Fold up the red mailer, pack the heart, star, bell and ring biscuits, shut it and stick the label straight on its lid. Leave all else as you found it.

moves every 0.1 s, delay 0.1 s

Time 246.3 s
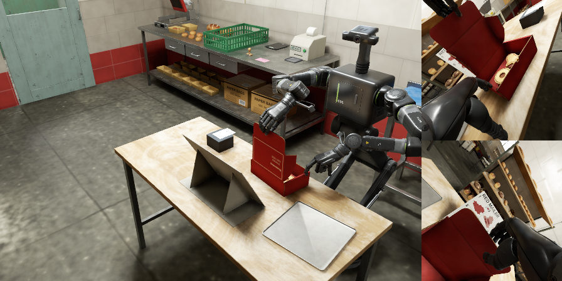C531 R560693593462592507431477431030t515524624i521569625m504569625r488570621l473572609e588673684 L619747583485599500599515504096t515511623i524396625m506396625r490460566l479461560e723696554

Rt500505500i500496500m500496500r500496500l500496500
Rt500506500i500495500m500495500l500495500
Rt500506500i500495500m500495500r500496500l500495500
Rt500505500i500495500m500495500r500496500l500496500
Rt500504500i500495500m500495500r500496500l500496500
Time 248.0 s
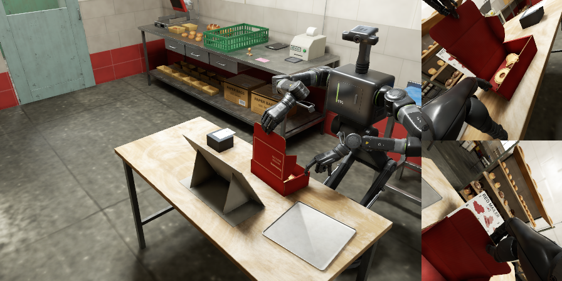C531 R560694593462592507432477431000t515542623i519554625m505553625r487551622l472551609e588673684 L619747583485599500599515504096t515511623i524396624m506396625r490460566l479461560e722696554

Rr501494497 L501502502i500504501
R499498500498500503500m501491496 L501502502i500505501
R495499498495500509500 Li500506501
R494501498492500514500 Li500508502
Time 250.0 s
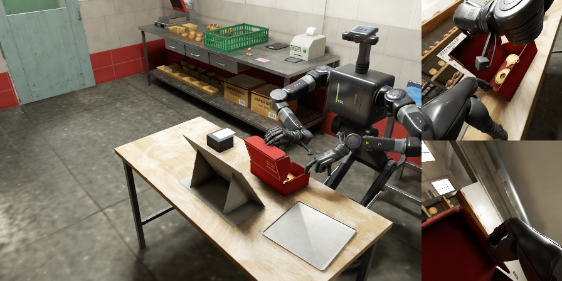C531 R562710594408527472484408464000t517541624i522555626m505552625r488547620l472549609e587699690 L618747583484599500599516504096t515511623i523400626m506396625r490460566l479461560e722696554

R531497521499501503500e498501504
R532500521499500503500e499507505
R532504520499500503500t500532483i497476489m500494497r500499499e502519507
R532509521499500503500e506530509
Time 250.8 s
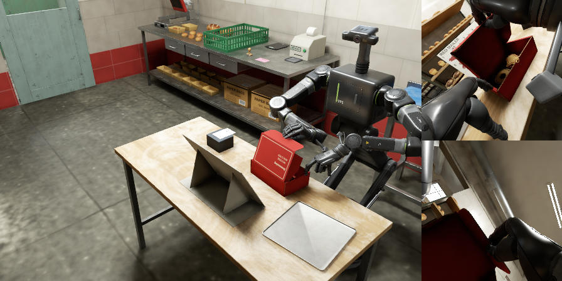C531 R587714610406515470494405470000t516541624i520555626m505551625r488546619l472549609e590716697 L618747583484599500599516504096t515511623i523401626m506396625r490460566l479461560e723696554

R526525517498501504500e521542513
R521524514498500503500e520535512 L502497499499501498500
R511515508e512520507 L503481490498505498500
R503506503 L500468480497510498500i500508501
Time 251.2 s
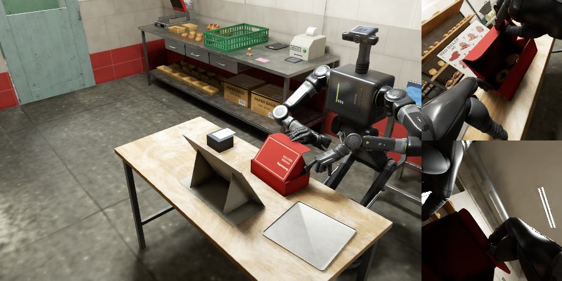C531 R595721615405510469499404474000t516541624i520555626m505551624r488546619l472549609e596728701 L619746582485599499599515503095t515511623i523406627m506396625r490460566l479461560e723696554

L493465472495515499500i500493499
L486471470494518499500i500488498
L481475471494519499500i500488497
Rt500532483i499476488m500495497 L477476476494520499500e475491499
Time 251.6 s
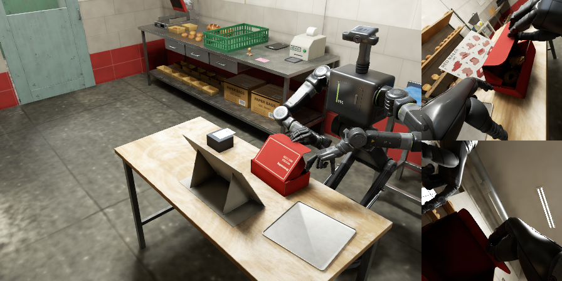C531 R595721615405509469499404474000t516541624i520555626m505551624r488546619l472549609e597730702 L615732569486599495597513478096t515511623i523399626m506396625r490460566l479461560e721688553

L471477486494520500500i500497499e467492500
L465478493494520500500
L462480499494520500500
L460480502494520500500
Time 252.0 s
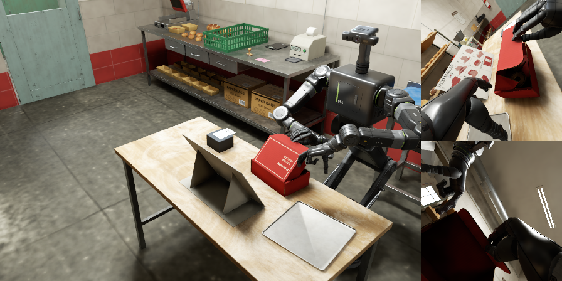C531 R595722615405509469499403474000t516541624i521555626m505551624r488546619l472549609e597730702 L603724564485599492588510454096t515511623i524396625m506396625r490460566l479461560e710686553

L459481503493520500500
L457484508493519500500
Rm500496499 L456493518494518500500
L455503529495515500500e447496527
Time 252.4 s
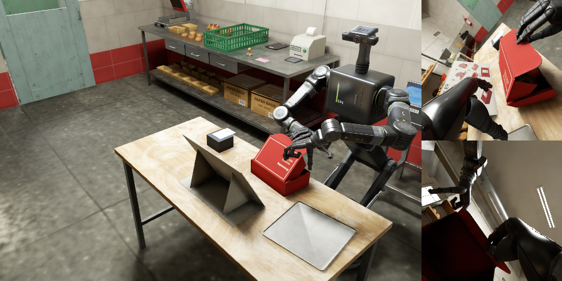C531 R595721615405509469499403474000t516541624i521555626m504551624r488546619l472549609e597730702 L584718567482598488570504429096t515511623i524396625m506396625r490460566l479461560e682684560

L458513537496511500500e454500528
L463519540497508500500e461504528
L467523541497507500500e465508529
L473527538498506501500e472511525
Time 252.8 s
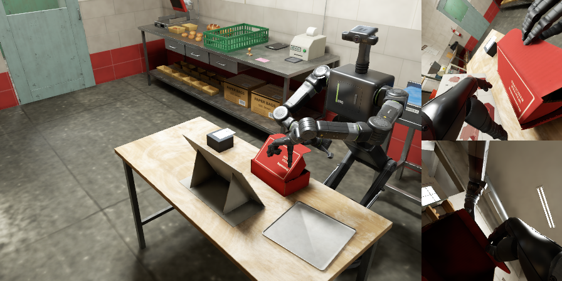C531 R595721615405509469499403474000t516541624i521555626m504551625r488546619l472549609e597730702 L569724580481597487560501420096t515511623i524396625m506396625r490460566l479461560e669684569

L488535531498504501500
Rt499532483 L500534521
L504520511
hold
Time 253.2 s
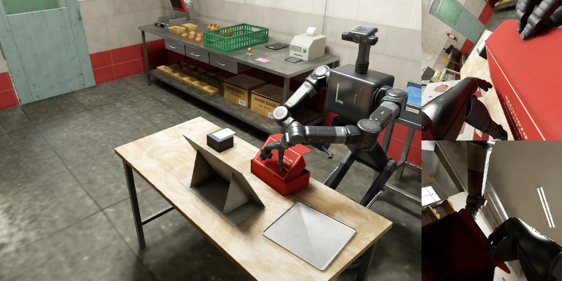C531 R595722615405509469499403474000t516541624i521555626m504551625r488546619l472549609e597730702 L565737591480597486557500418096t515511623i524396625m506396625r490460566l479461560e662690575

L501499500
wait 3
L500499501
hold
Rt498532483m500497498 L500499502
hold
hold
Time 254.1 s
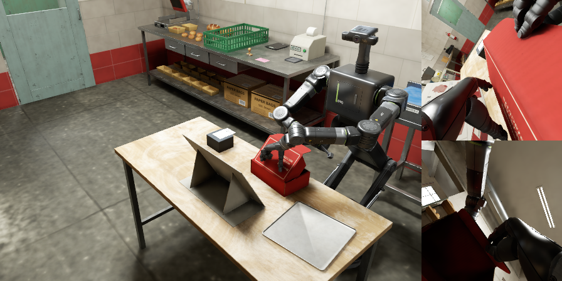C531 R595722615405509469499403474000t516541624i521555626m504551624r488546619l472549609e597730702 L565737591480597486557500418096t515511623i524396625m506396625r490460566l479461560e662691575

hold
Rt498520491i499485493m500498499
Rt499504499i500497499m500499500
Rt500499500i500501500m500501500r500501500l500501500
Rt500499500i500501500m500502500r500502500l500502500
Rt499499500i500502500m500503500r500503500l500503500
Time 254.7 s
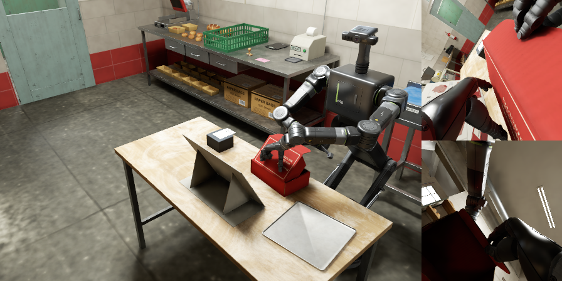C531 R595722615405510470499404473001t517538625i521557626m504552624r488546619l472550609e597730702 L564737591480597486557500418096t515511623i524396625m506396625r490460566l479461560e662691575

Rt499498500i500502500m500503500r500503500l500503500
Rt499493499i499507499m500508500r499511501l500510500
Rt499490500i499512499m500511501r499516502l499513500
Ri499509498m500510501l500510500
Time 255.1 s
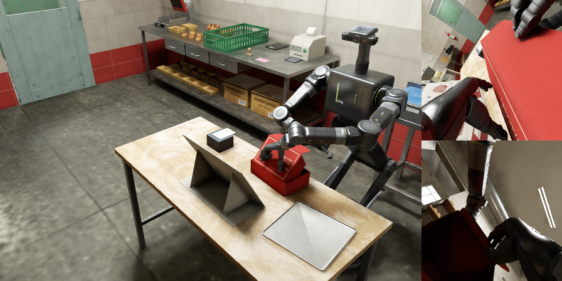C531 R595722615405510470498404473011t516534624i521563626m504558624r488555620l472558609e597730702 L564737591480597486557500418096t515511623i524396625m506396625r490460566l479461560e662691575

Ri500505498r500508501l500509500
Rt500498500i500499500r500504501
Ri501497501 Li501500500
R501501501499499498500i501496501r500501500
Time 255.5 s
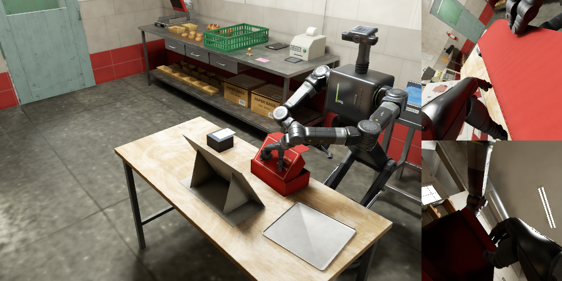C531 R595722615405510470498404473025t515528625i521570625m504566625r487566622l472569609e597730702 L564737591480597486557500418096t515511623i523396625m506396625r490460566l479461560e662691575

R501505502496495494500i500495500e505510510
R501509502493491490500e506515517 L501500501
R501511503491489488500
R500510503491489488500i500497499 Li501500500
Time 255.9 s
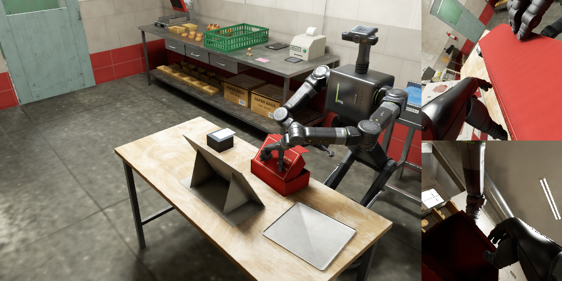C531 R595725615409517461491403479024t515528624i521567626m504566625r487567621l472569609e599733705 L565737591480597486557500418096t515511623i524396625m506396625r490460566l479461560e662691575

R499510502493490488500 L501500501
R498510500497493487500
R495508498503496485500
R493506497508499484500
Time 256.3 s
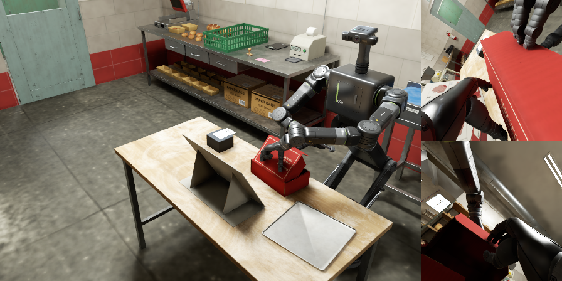C531 R595730615419530449475404484023t515528624i521565625m504567625r487567621l472569609e599735711 L565738591480597486557500418096t515511623i524396625m506396625r490460566l479461560e662691575

R493505496510500484500i500501500e497496499 Li500501500
R492504495510500484500e496494496 Li500502500
R491502495510500484500 L501499501
R494504497510500485500i500502501m500499500 L502501502i500504501
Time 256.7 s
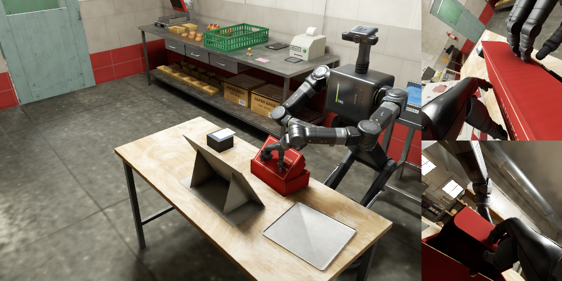C531 R592733613429553454455415471023t515527624i521565625m504567625r487567621l472569609e598734711 L565738591480597486557500418096t515511623i523397625m506396625r490460566l479461560e662691575

R500510500508500488500 L504503503i501504501
R504516503506500491500 L506505503i501505502
R505519504504500494500 L506506503i501506502
R504518504503500496500 L505507503i502508502
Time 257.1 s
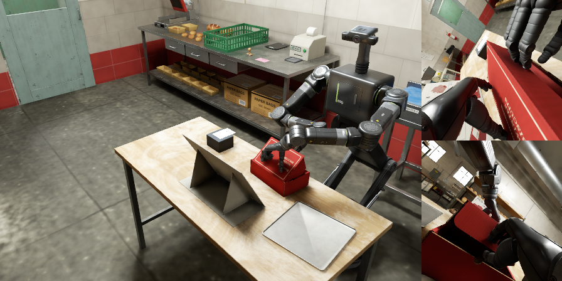C531 R593739614439569461442428463023t515527624i521566625m504566625r487567621l472569609e599735711 L566739592479597486557501418096t515511623i522398625m506396625r490460566l479461560e664692574

R504518503m500501500e503504503 L505507503i502509502
R503514502e502502502 L505508502
R502509502m500503501 L504508501i503509502
R502503502i500499500m500504502 L504509501i504509502
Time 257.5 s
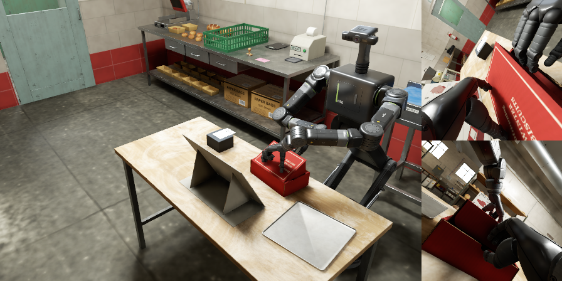C531 R595744615440571462441429462023t515527624i521567626m504563624r487567621l472569609e600736712 L567740593479597487557501418096t515511623i521400626m506396625r490460566l479461560e665693573

R504500503m500505502 L504510501
R506496504m500506502 L504511501i505510502
R508493505m500506502 L504513501i505511502
R509489508m500506502 L504514501
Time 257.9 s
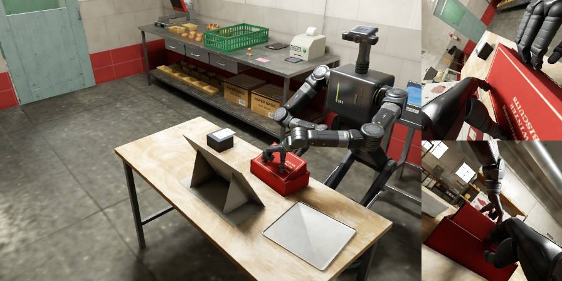C531 R597745616440571462440429461023t515527625i521566626m504565625r487567621l472569609e600737713 L567741594478597488557503418096t515511623i521400626m506396625r490460566l479461560e666694573

R509484513m500504501 L504511500i505511502
R508482517m500499499 L502506500i503509502
R507481519m500497499e494496506 L502506500i502508502
R506485516m500497499e495496505 L502507500i501507501
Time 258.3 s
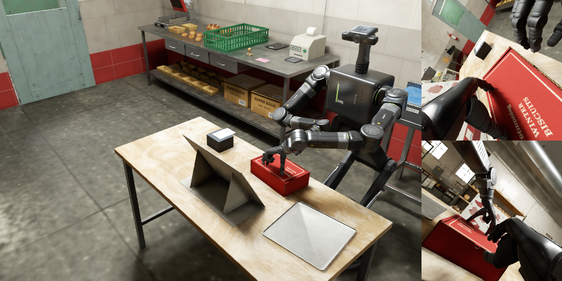C531 R600739622440571462441429461025t515527625i521566626m504569626r487567621l472569609e600737714 L567744594478597487557502418095t515511623i525405627m506396625r490460566l479461560e666695573

R504491509 Li501505501
Li501504500
Li501503500
L502507500i501503500
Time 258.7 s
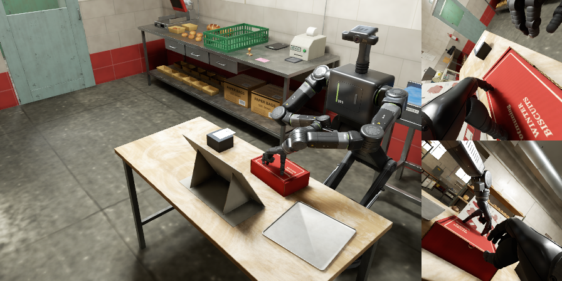C531 R601736625440571462441429462024t515527624i521566626m504567625r487567621l472569609e599736715 L567744594478597488557502418096t515511623i524404627m506396625r490460566l479461560e666695573

Li501504501
Li501506501
R500499500
R500499499 Li501505501
Li501505501
hold
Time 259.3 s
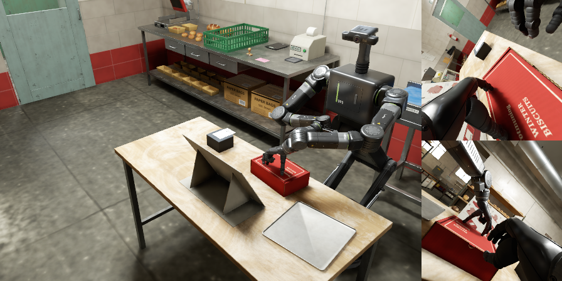C531 R601736625440571462441429462024t515527624i521566626m504567625r487567621l472569609e599736715 L567744594478597488557503418096t515511623i524404627m506396625r490460566l479461560e666695573

hold
R497487519t500502500i500498500m500499500r500498500l500498500 L504485499t500492501i500503500m500504500
R495475537t500507498i500495498m500498499e488491526 L509466496498500498500t500487501i500506499m500510500
R493468548t500503499i500497499e484486533 L519459487499500498500t500486501i500505499m500512500
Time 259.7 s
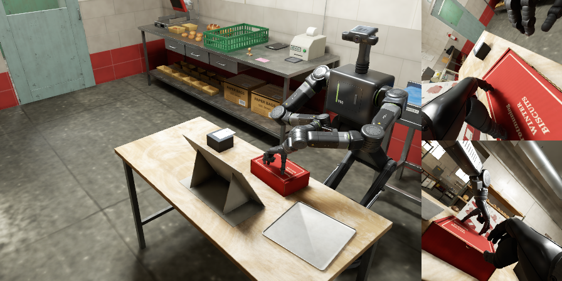C531 R600733629440571462441429461022t515529624i521565626m504566625r487566621l472568609e598736717 L569741593479597487557501418088t515506624i524407627m506398625r490460566l479461560e666695573

R495470545t500499500i500501500m500499500e486486531 L532472477501500497500t500489500i500506499m500512500e525485479
R497481529e492490521 L540484468502500497500t500489500i500508499m500512500e532492477
Rt500498501 L541490464502500497500t500490500i500509500m500512500e534496479
L542493463502500496500t500490500i500511500m500512500e536497481
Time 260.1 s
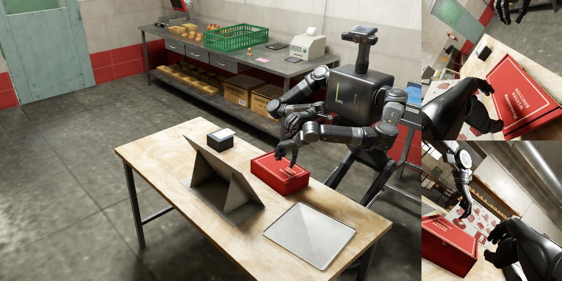C531 R598723644441571462441429462020t515530624i521564625m504565625r487565621l472567609e593731729 L581730583482598488557500418060t515491625i524416625m506414625r490460566l479461560e675688565

L541493464502500496500t500490500i500511500m500512500
R500499501 L542492465502500496500t500492500i500506500m500505500
L539492469502500497500t500498500i500504500m500504500
L526495479i500501500m500501500
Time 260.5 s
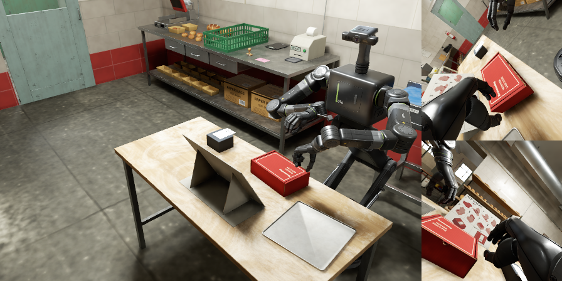C531 R598723643440571462441429461020t515529624i521564625m504565625r487565621l472567609e593731729 L598728569487599491557500418038t515480625i524427626m506426625r490460566l479461560e690688558

Lt500494499i500505499m500505499r500500499
L500499501500500499500t500497500i500500499m500501500r500501500
Li500499500r500501500
Lr500500501
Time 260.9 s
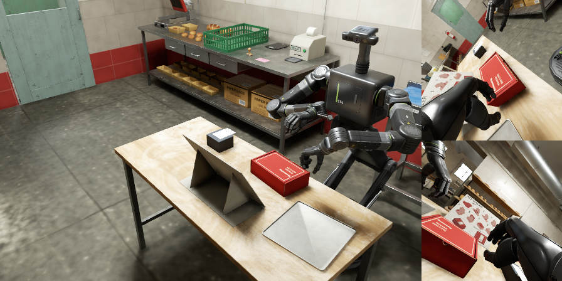C531 R598723643440571462441429461020t515529624i521564625m504565625r487565621l472567609e593731729 L603727565488599492557500418032t515477624i524430625m506429625r490460566l479461559e695688556

Lr500499500
L501498501
R502499501
hold
R501499502
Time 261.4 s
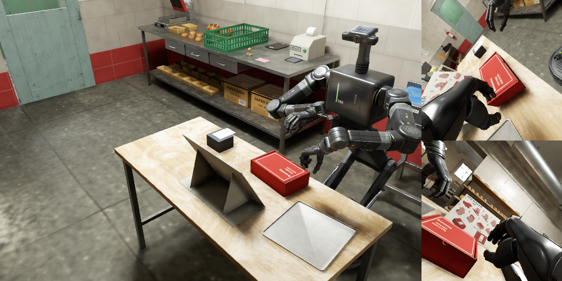C531 R598723643440571462441429462020t515529624i521564625m504565625r487565621l472567609e593731729 L603727565488599492557500418034t515477625i524428625m506429625r490460566l479461559e695687556

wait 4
R499499500
R496500500500500499500
R493500499501500499500e502502503
R490500499502500498500e503503505
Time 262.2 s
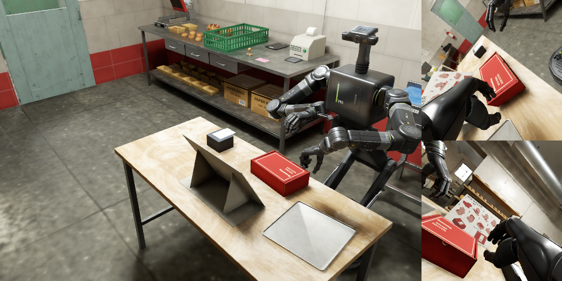C531 R597723643441571462440430461020t515529624i521564625m504565625r487565621l472567609e593731730 L603727565488599492557500418034t515477625i524428625m506429625r490460566l479461559e695687556

R487500498502500497500e503503506
R484500498502500497500e503503508
R481500499502500497500e504504510
R477500500502500496500e504503511
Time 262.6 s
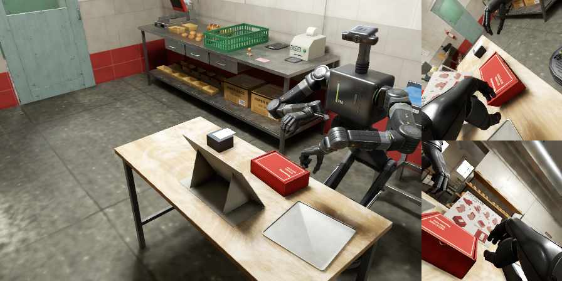C531 R592724642443574465438433459020t515529624i521564625m504565625r487565621l472567609e594732732 L603727565488599492557500418034t515477625i524428625m506429625r490460566l479461559e695687556

R474499501501499495500e504503513
R471498502500499494500e505504514
R468497505499499494500e506504516
R465495508499499494500e506503517
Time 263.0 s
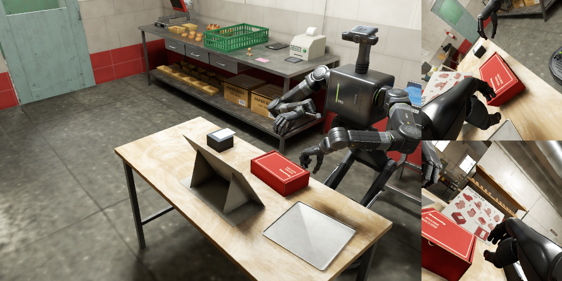C531 R580724642450580466433439457020t515529624i521564625m504565625r487565621l472567609e596734738 L603727565489599492557500418034t515477625i524428625m506429625r490460566l479461559e695687556

R463493511497499494500e506503518
R462491514495499495500e507503519
R459488519493499495500e508503521
R459486525492499496500e510503522
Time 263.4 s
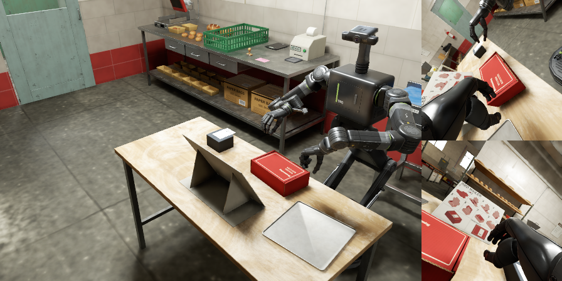C531 R567722645457582462429443458020t515529624i521564625m504565625r487565621l472567609e598734744 L603727565488599492557500418034t515477625i524428625m506429625r490460566l479461559e695687556

R458489534490501497500e515505527
R461498543490504499500e523507534
R467508550491507502500e529506539
R475515552494508504500e532504541
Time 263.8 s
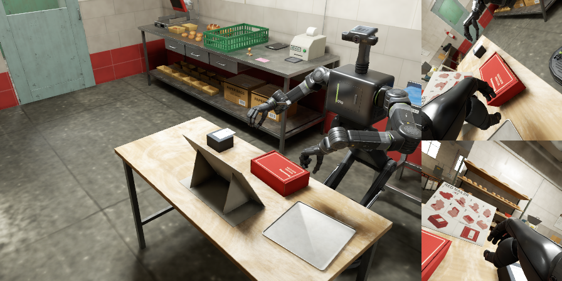C531 R548719660460578452425442468020t515529624i521564625m504565625r487565621l472567609e607736759 L602727565488599492557500418034t515477625i524428625m506429625r490460566l479461559e695687556

R482516551497507505500e532501539
R486513549499505506500e531496537
R489510547500504507500e529492535
R492508544501503507500e526489533
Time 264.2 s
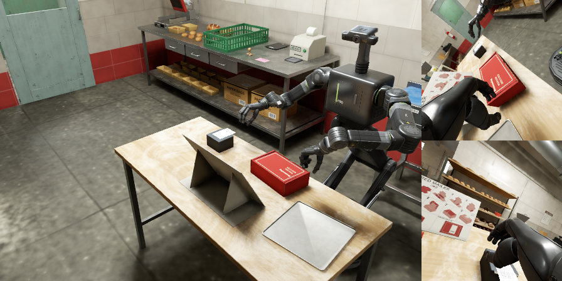C531 R541724678451573452427436476020t515529624i521564625m504565625r487565621l472567609e616736772 L602727565488599492557500418034t515477625i524428625m506429625r490460566l479461559e695687556

R495505541502502507500e524487531
R498501537502500507500e521484528
R500499532503498507500e519482525
R502498526504498506500e516482522
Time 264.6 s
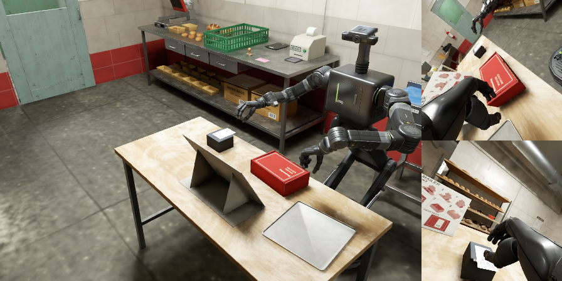C531 R537727695443569455433429477020t515529624i521564625m504565625r487565621l472567609e626730785 L602727565489599492557500418034t515477625i524428625m506429625r490460566l479461559e695687556

R503497522504497506500e513481519
R503496518504496505500e511482517
R504496515504496505500e509483514
R504496512503496504500e507485512
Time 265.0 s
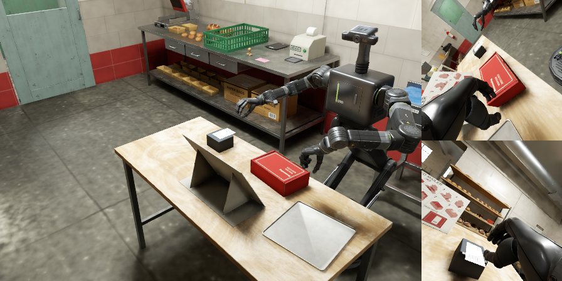C531 R538726705440566455441425470020t515529624i521564625m504565625r487565621l472567609e632723793 L603727565488599492557500418034t515477625i524428625m506429625r490460566l479461559e695687556

R504496508503496504500e505487510
R504496506502496503500e504488508
R504497504502497502500
R503498503502498501500
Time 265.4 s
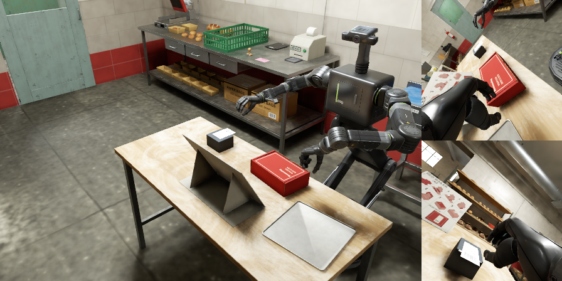C531 R539724709439564454447423464020t515529624i521564625m504565625r487565621l472567609e634717797 L602727565489599492557500418034t515477625i524428625m506429625r490460566l479461559e695687556

R502498501501499501500
hold
hold
hold
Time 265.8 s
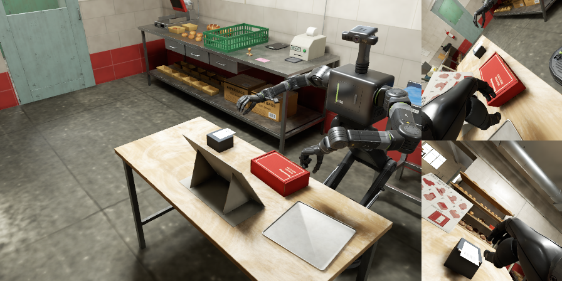C531 R540724710439564454448423462020t515529624i521564625m504565625r487565621l472567609e635715798 L603727565488599492557500418034t515477625i524428625m506429625r490460566l479461559e695687556

hold
R501499499
R501499498
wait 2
R500499500
hold
R499503500499500502500
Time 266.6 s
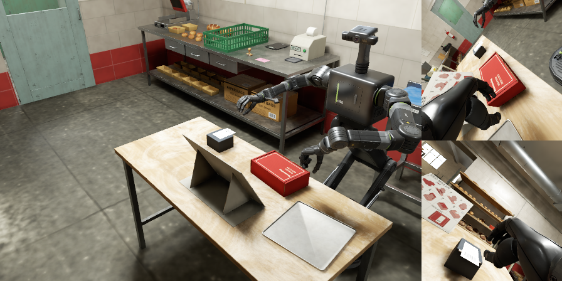C531 R540724709439564454448423462020t515529624i521564625m504565625r487565621l472567609e635716798 L603727565489599492557500418034t515477625i524428625m506429625r490460566l479461559e695687556

R494515498495500507500
R490528495492500511500
R488534491490500514500
R488534490490500514500
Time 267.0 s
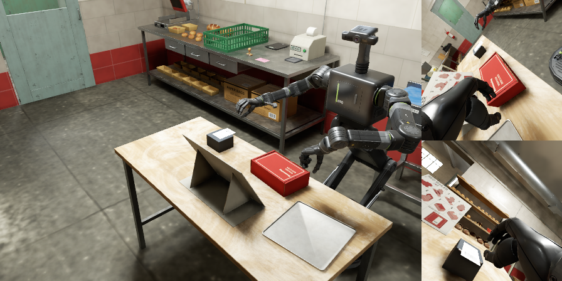C531 R537731708432554450457416468020t515529624i521564625m504565625r487565621l472567609e641736786 L603727565488599492557500418034t515477625i524428625m506429625r490460566l479461559e695687556

R487535490490500514500
R485533489491500513500
R478525483494500508500
R473514480497500504500
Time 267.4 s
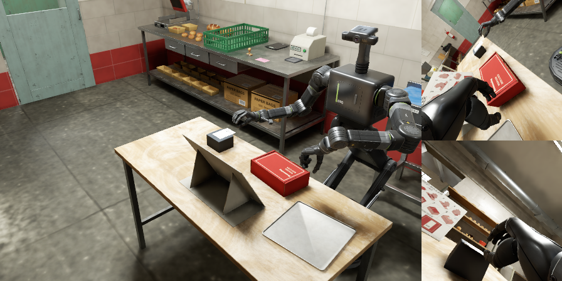C531 R531743704425535444472406479020t515529624i521564625m504565625r487565621l472567609e644751767 L603727565488599492557500418034t515477625i524428625m506429625r490460566l479461559e695687556

R475506482
R482502487
R491499494
hold
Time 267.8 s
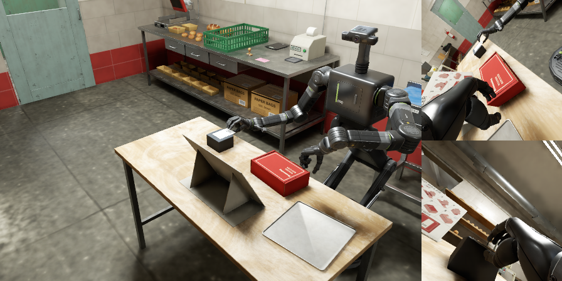C531 R521747696424530443476405482020t515529624i521564625m504565625r487565621l472567609e634753756 L602727565489599492557500418034t515477625i524428625m506429625r490460566l479461559e695687556

hold
hold
hold
hold
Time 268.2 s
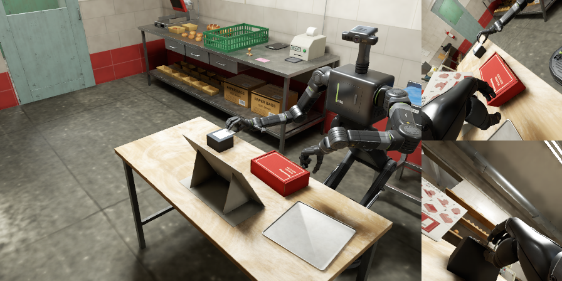C531 R521747696424531443475405481020t515529624i521564625m504565625r487565621l472567609e634753756 L602727565489599492557500418034t515477625i524428625m506429625r490460566l479461559e695687556

R501499502
hold
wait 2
Rt500504500i500496500m500496500r500496500l500496500
Rt500505500i500495500m500495500r500495500l500495500
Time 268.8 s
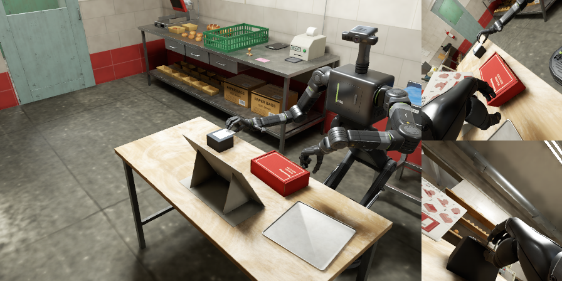C531 R521747696424531443475405481019t515530624i521564625m504564625r487564621l472566609e634753757 L602727565489599492557500418034t515477625i524428625m506429625r490460566l479461559e695687556

Rt500505500i500495500m500495500r500495500l500495500
Rt500505500i500495500m500495500r500495500l500495500
Rt500505500i500495500m500495500r500495500l500495500
Rt500505500i500495500m500495500r500495500l500495500
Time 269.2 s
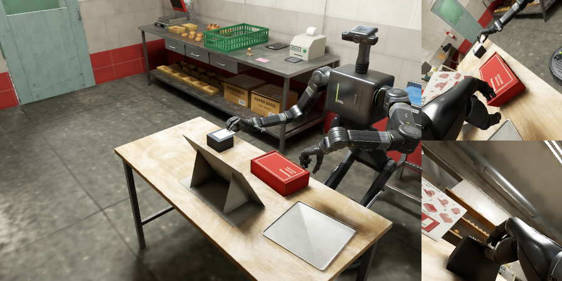C531 R521747696424531443475405481007t515536625i521558626m504558625r487558622l472560609e634753757 L602727565489599492557500418034t515477625i524428625m506429625r490460566l479461559e695687556

Rt500505500i500495500m500495500r500495500l500495500
Rt500505500i500495500m500495500r500495500l500495500
Rt500506498i500496499m500498499r500494500l500494500
Rt501514494i499493497m500497498
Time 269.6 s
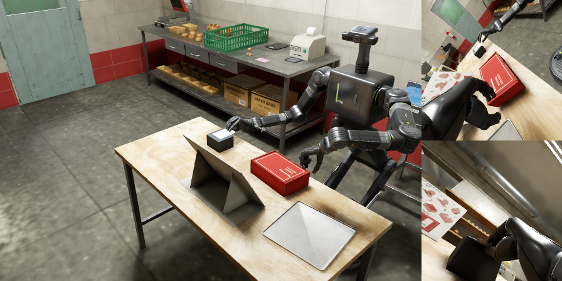C531 R521747696423531443476405481000t515539625i521553626m504553626r487552622l472554609e634753757 L602727565489599492557500418034t515477625i524428625m506429625r490460566l479461559e695687556

Rt502522490i499490495m500496497r501496498
Rr501495498
Ri499490496m500495498l500499500
Rr501495498
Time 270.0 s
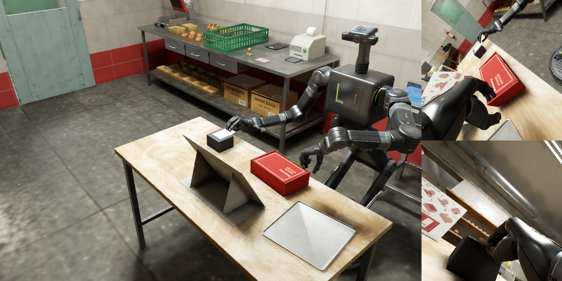C531 R521747696423531444476405481000t515541624i521552625m504552625r487551622l472550609e634753757 L602727565489599492557500418034t515477625i524428625m506429625r490460566l479461559e695687556

Re502502496
Re503504491
Re504506488
Re505506486
